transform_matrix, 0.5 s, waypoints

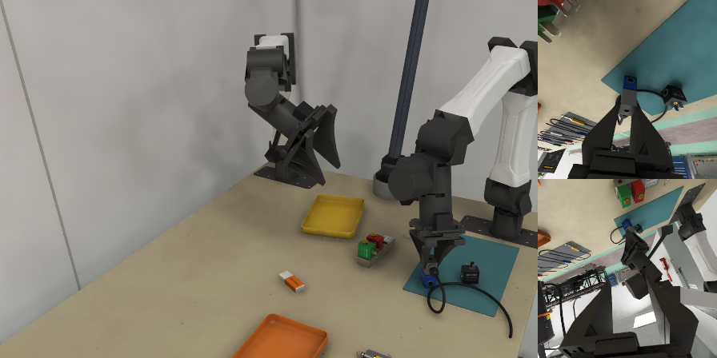R 385 32 225, -11 82 -56, -98 -1 19, 56. L 329 223 51, 26 20 -95, -62 79 -1, 20. Camera 1158 494 648, -71 -56 -43, -59 80 -6
right matrix: -0.154 -0.981 -0.115 0.385 -0.570 -0.007 0.821 0.032 -0.807 0.192 -0.559 0.225; gripper: 0.056
left matrix: -0.744 -0.615 0.260 0.329 -0.584 0.788 0.195 0.223 -0.325 -0.006 -0.946 0.051; gripper: 0.020

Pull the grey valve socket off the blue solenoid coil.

right matrix: -0.155 -0.981 -0.116 0.385 -0.571 -0.007 0.821 0.032 -0.806 0.193 -0.559 0.225
left matrix: -0.746 -0.615 0.257 0.328 -0.584 0.789 0.191 0.220 -0.320 -0.008 -0.948 0.108; gripper: 0.011
